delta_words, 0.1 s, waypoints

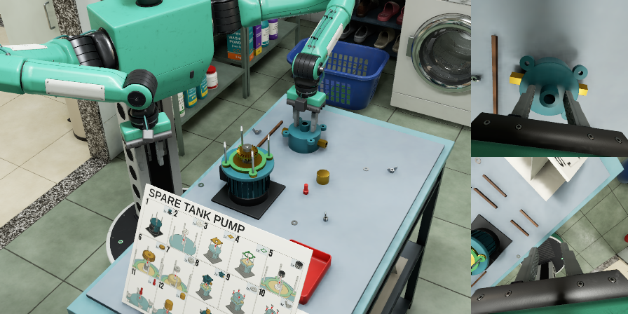R -242 864 1097, -1 100 0, -91 -1 -41, 38. L 178 1037 1484, 0 100 0, 85 0 -53, 48. Base. Camera 1123, -2 61 79, 100 4 0

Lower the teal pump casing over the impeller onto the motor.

R right 0 tipaway 0 L left 1 ccw 1 close 27 B500500500
